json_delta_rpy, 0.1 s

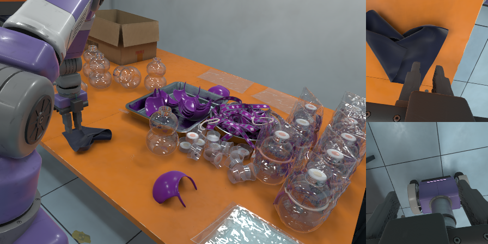R 492 31 934, 0 0 -100, 0 -100 0, 94. L -316 471 788, 0 0 -100, 0 -100 0, 22. Camera 392 72 1290, -49 71 -50, 78 62 12

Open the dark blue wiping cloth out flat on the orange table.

{"left": {"position": {"x": -2.3, "y": 10.2, "z": -3.6}, "rotation": {"roll": 0.0, "pitch": 0.0, "yaw": -1.6}}}
